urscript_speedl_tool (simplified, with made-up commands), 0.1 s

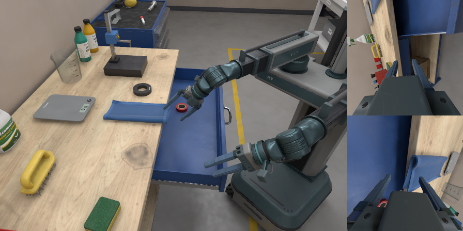R 1 653 791, -63 77 8, -77 -64 8, 80. L 118 608 463, -81 58 10, 58 81 -7, 40. Camera 1568, 0 65 76, 100 0 0

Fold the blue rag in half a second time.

right: speedl(in_tool([0.000, 0.064, 0.126, 0.34, 0.03, 0.03]), a=5)
right: rq_move(0)
left: speedl(in_tool([0.000, 0.000, 0.000, 0.00, 0.00, 0.00]), a=5)
left: rq_move(128)
